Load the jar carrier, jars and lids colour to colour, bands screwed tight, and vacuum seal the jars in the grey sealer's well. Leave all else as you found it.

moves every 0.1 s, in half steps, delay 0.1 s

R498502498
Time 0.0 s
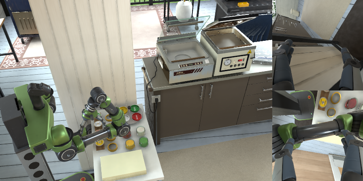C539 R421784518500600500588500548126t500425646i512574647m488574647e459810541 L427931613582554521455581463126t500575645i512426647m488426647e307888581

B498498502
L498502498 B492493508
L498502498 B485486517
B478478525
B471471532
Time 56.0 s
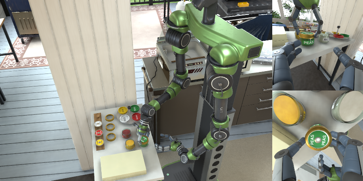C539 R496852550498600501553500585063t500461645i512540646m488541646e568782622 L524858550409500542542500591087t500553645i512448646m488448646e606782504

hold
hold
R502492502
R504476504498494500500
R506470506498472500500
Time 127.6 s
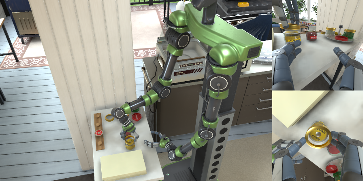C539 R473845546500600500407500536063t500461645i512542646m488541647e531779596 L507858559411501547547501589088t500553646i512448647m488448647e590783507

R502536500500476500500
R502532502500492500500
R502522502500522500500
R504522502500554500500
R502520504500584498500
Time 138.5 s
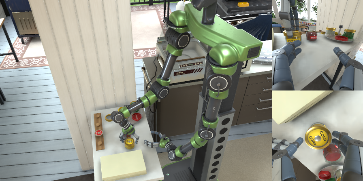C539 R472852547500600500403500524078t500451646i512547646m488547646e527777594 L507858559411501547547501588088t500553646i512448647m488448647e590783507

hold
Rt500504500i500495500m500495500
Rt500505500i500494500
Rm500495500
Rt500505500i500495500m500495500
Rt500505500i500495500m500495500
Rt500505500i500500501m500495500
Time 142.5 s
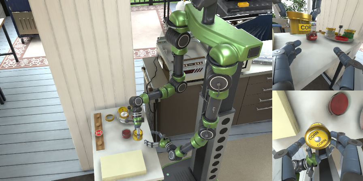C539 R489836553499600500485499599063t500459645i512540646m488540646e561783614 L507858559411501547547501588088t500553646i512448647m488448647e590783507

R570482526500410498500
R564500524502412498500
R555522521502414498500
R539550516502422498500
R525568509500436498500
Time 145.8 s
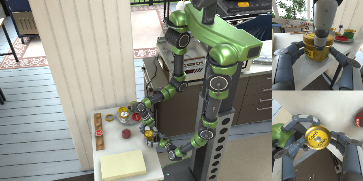C539 R506848560500600500414500550063t500459645i512540646m488539646e562783614 L507858559412501547547501588060t500539645i512462647m488461646e590783507

R502500502500580500500
R500500502500570502500
R500500500498560502500
R500502500498552502500
R500500500500548500500
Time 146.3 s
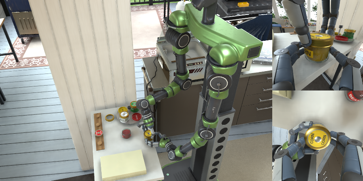C539 R506848559500600500453500588063t500459645i512540646m488539646e570782619 L507858559412501547547501588060t500539645i512462647m488461646e589783507

R502500500500548500500
R502500500500548502500
R502502502500548502500
R500500502500546502500
R500500502498548500500
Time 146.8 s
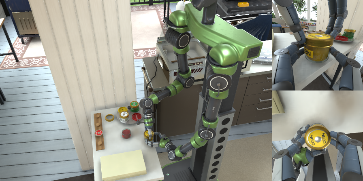C539 R506848559500600500488500599063t500459645i512539646m488539646e575780623 L507858559412501547547502588060t500539645i512462647m488461646e590783507

R500500502498548502500
R500500500500546502500
R502500500500486500500
L500502500500498500500t500470492i500527493m500528493
hold
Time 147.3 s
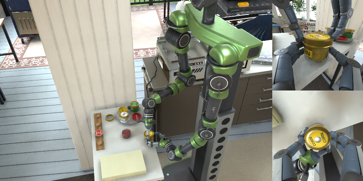C539 R506848559501600500505500600063t500459645i512539646m488539646e578779625 L507858559412501548548502588060t500538644i512461647m488461647e589783507

hold
hold
R502500500500514500500
R502500500500526500500
R502500500500534500500
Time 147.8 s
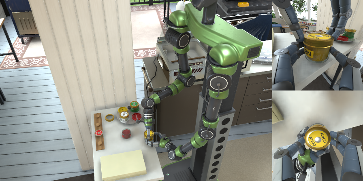C539 R506848560501600500506500600063t500459645i512539646m488539646e577780624 L507858559411501546546502589060t500539645i512462646m488462646e590783507

R500500500498536502500
R500500500498534502500
R500500500498528502500
R502500500500522500500
R502500500500518500500
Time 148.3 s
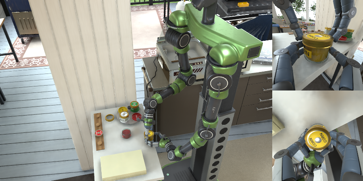C539 R506848559500600500527500596063t500459645i512538646m488540646e579779627 L507858559413501549549502587060t500537644i512461647m488460647e589783507

hold
Lt500472493i500528493m500529493
hold
hold
Lt500485498i500515498m500515498
Lt500499500i500500501m500500501
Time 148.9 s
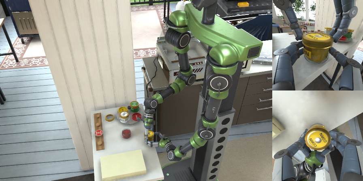C539 R506848559500600500530500595063t500459645i512538646m488540646e579779628 L507858559413501549549502587060t500537644i512461647m488460647e589783507

Lt500501500i500498500m500498500
R502498502500508500500 Lt500503500i500498500m500498500
R502484502 Lt500504500i500497499m500497499
R500468504 Lt500509500i500493499m500493499
R493442514 Lt500515501i500490500m500490500
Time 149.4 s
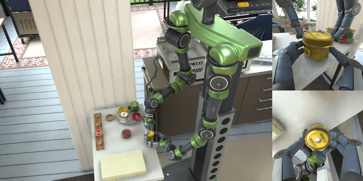C539 R506846560500600500534500594063t500459645i512538646m488540646e579778628 L507858559412501547547502588067t500541644i512457647m488457647e590783507

R480424531500504500500 Lt500512501m500492500
R463430558500508500500 Lt500506501i500495500
R449448583502512498500
R440466600502514498500
R436474604502516498500
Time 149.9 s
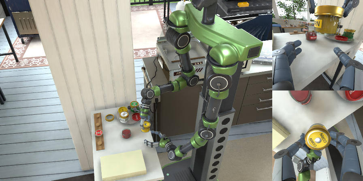C539 R499833571501600499539500592063t500459645i512538646m488540646e583778624 L507858559412501547547502588088t500553645i512448647m488448647e590783507

R436478604502516500500
R434478604502514500500
R434478606502514500500
R434478606502514500500
R436478606504514498500i500476494m500473494
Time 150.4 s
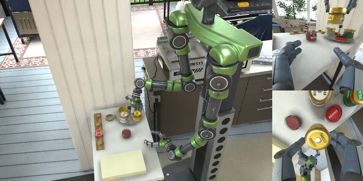C539 R484827594502600499549500587063t500459645i512538646m488540646e579780611 L507858559412501547547502588088t500553645i512448647m488448647e590783507

R434476604504514498500
R434476604502516498500
R436476604502516500500
R436480606502516500500
R438488604502514500500
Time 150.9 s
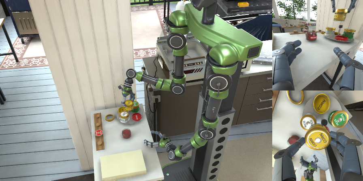C539 R469822617503600500559498581063t500459645i512538646m488540646e561783609 L507858559412501547547502588088t500553645i512448647m488448647e590783507

R442516596502512500500
R451548581502512500500
R467580554
R484594529502504500500
R497582510
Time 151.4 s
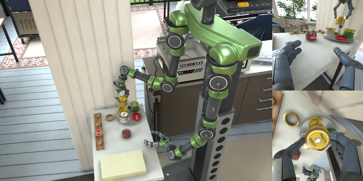C539 R457831636504600500566498575063t500459645i512538646m488540646e546783614 L507858559412501547547502588088t500553645i512448647m488448647e590783507

R502558502
R502532498
R502516498
R502506498
hold
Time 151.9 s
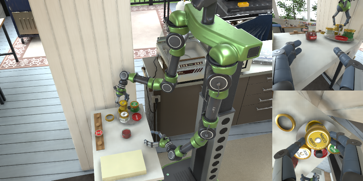C539 R457841636504600501566497575063t500459645i512538646m488540646e546783615 L507858559412501547547502588088t500553645i512448647m488448647e590783507

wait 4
R504498498
hold
R504498498
hold
hold
R496508494
R489518489
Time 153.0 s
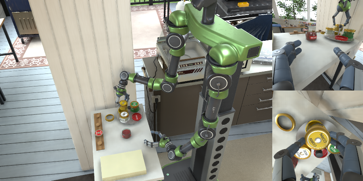C539 R457841636504600501566497575063t500459645i512538646m488540646e546783614 L507858559412501547547502588088t500553645i512448647m488448647e590783507

R489526489
R494528492
R498526496
R502522498
hold
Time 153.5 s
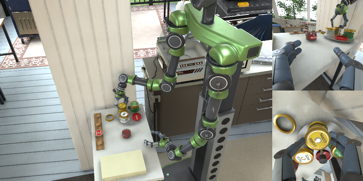C539 R455847635504600501566497575063t500459645i512538646m488540646e544782615 L507858559412501547547502588088t500553645i512448647m488448647e590783507

hold
hold
R502504500t500524496i500482496m500479496
Rt500508499i500494499m500493499
Rt500499500i500501500m500501500
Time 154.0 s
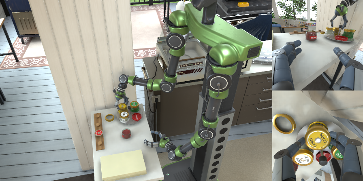C539 R455848635504600500566497575063t500459645i512538646m488540646e544782615 L507858559412501547547502588088t500553645i512448647m488448647e590783507

R502500498t500498500i500502500m500502500
R502486498t500497500i500503500m500503500
R498470492t500496500i500503500m500503500
R480460467t500493500i500508500m500507500
R460464438t500495500i500507500m500505500
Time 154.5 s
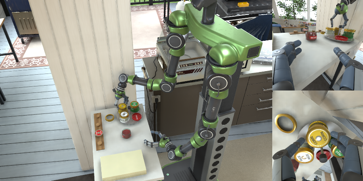C539 R454844633504600501566497575073t500454645i512544646m488545647e544782615 L507858559412501547547502588088t500553645i512448647m488448647e590783507

R441478411502502502500t500497501i500505500m500503500
R430496396i500501500
R425508390500504502500
R425512390
R425512390
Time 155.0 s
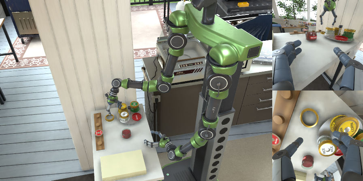C539 R440842613504600502567496574080t500451646i512548646m488548647e537781613 L507858559412501547547502588088t500553645i512448647m488448647e590783507

R425512390500502504500
R425510390
R425510390498504504500
R428510392
R432512398
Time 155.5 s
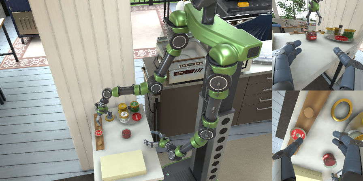C539 R423845589502600502569497572080t500451646i512548646m488548647e521777608 L507858559412501547547502588088t500553645i512448647m488448647e590783507

R449516423500502502500
R471518454
R489516479
R496510492
hold
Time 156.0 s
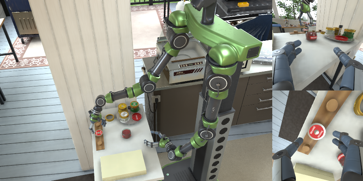C539 R414848576502600502570497572080t500451646i512548646m488548647e508770602 L507858559412501547547502588088t500553645i512448647m488448647e590783507

hold
R502502500500500502500
hold
hold
R502512500t500504500i500497500m500496500
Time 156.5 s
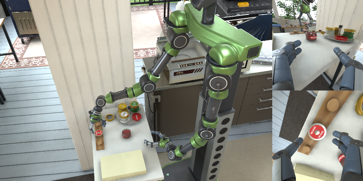C539 R414848575501600502570498572080t500451646i512548646m488548647e508770602 L507858559412501547547502588088t500553645i512448647m488448647e590783507

R502524502t500506500i500495500m500495500
R500540502t500503500i500497500m500497500
R498550500t500507499i500494500m500494500
R498546500t500499500i500500501m500500501
R500536500m500501500
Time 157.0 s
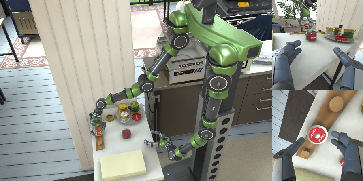C539 R413856576501600502570498572069t500457645i512543646m488543647e505768601 L507858559412501547547502588088t500553645i512448647m488448647e590783507

R502518500i500502500m500502500
R504508500
hold
hold
hold
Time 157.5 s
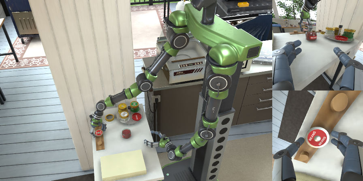C539 R413859576501600502570498572073t500454646i512544647m488544647e502766601 L507858559412501547547502588088t500553645i512448647m488448647e590783507

hold
hold
R500502500
R498502500
hold
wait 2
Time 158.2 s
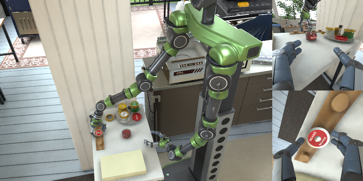C539 R413859576501600502570498572073t500454646i512544647m488544647e501765601 L507858559412501547547502588088t500553645i512448647m488448647e590783507

Rt500504500i500496500m500496500
Rt500505500i500495500m500495500
Ri500495500
Rt500505500i500495500m500495500
Rt500502500i500499500m500499500
Rt500502500i500498500m500498500
R502498500
R506488500
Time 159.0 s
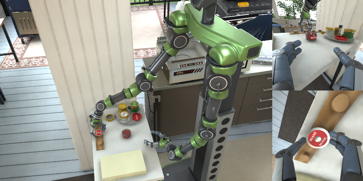C539 R413859576501600502570498572062t500460646i512539647m488539647e501765601 L507858559412501547547502588088t500553645i512448647m488448647e590783507

R516474499t500502500
R546466493
R582464489
R607464486
R619464485498502500500
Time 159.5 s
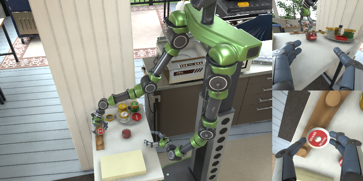C539 R419854575501600502570498572061t500460646i512539647m488539647e513773602 L507858559412501547547502588088t500553645i512448647m488448647e590783507

R623464485
R623466483
R623466483500502498500
R621466483
R619468485
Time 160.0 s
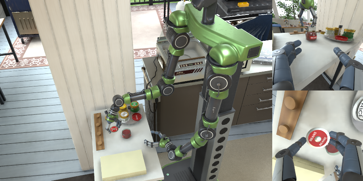C539 R446845571500600501571499571061t500460646i512539647m488539647e541782606 L507858559412501547547502588088t500553645i512448647m488448647e590783507

R609472486
R582490489
R546508493
R520518499500502500500
L500504500
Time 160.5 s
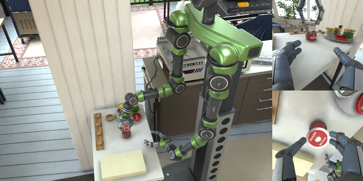C539 R467841569501600501571499570061t500460646i512539647m488539647e559783611 L507858559412501547547502588088t500553645i512448647m488448647e590783507

R502508500
R502504500
hold
hold
hold
